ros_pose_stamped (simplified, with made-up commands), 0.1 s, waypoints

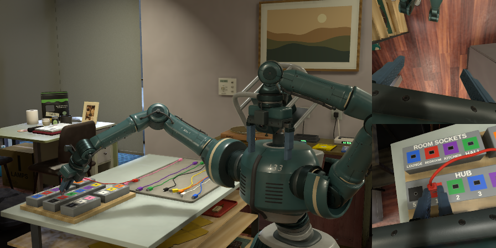R 479 -680 94, 17 -57 -80, -95 -30 1, 14. L 304 178 354, 0 0 -100, 0 100 0, 110. Base. Camera 1238 909 633, -65 -74 -17, -75 66 -1
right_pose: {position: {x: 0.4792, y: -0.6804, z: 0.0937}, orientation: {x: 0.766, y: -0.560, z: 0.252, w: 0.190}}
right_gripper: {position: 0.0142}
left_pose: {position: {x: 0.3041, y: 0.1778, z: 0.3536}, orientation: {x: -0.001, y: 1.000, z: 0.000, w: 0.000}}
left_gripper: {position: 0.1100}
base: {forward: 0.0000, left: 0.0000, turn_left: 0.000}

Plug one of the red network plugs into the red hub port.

right_pose: {position: {x: 0.4794, y: -0.6805, z: 0.0825}, orientation: {x: 0.763, y: -0.566, z: 0.250, w: 0.187}}
right_gripper: {position: 0.0003}
left_pose: {position: {x: 0.3047, y: 0.1777, z: 0.3537}, orientation: {x: -0.001, y: 1.000, z: 0.000, w: 0.000}}
base: {forward: 0.0001, left: -0.0001, turn_left: 0.000}
